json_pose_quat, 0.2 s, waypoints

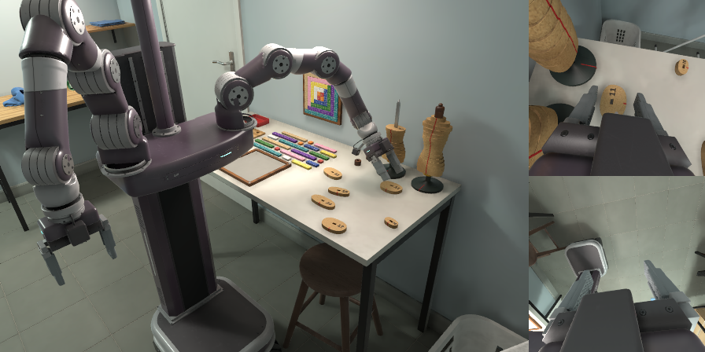R 307 -400 1006, 0 0 -100, 0 -100 0, 94. L 391 604 827, 67 -3 -74, -5 -100 -1, 67. Base. Camera 1003 -499 1514, -67 56 -49, 67 74 -6
{"right": {"position": [0.307, -0.400, 1.006], "rotation": [0.000, -1.000, 0.000, 0.001], "gripper": 0.094}, "left": {"position": [0.391, 0.604, 0.827], "rotation": [0.007, 0.932, -0.026, 0.361], "gripper": 0.067}, "base": [0.000, 0.000, 0.000]}

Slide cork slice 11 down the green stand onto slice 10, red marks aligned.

{"right": {"rotation": [0.000, -1.000, 0.000, 0.000]}, "left": {"position": [0.391, 0.603, 0.826]}}
